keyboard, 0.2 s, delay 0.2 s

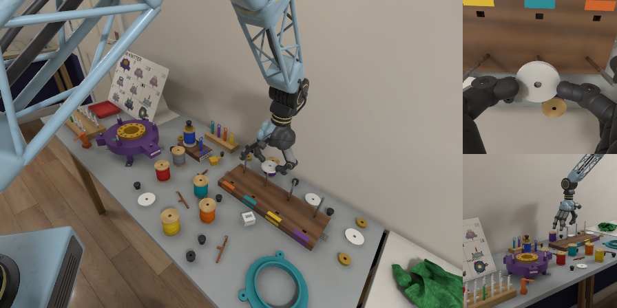R 172 514 587, 0 100 1, -75 -1 67, 44, tips 0 -37 159, 30 95 176, 0 30 160, -30 95 176. Base. Camera 645, 5 63 78, 100 -8 0

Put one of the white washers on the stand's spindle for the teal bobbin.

> f29 j1 x15
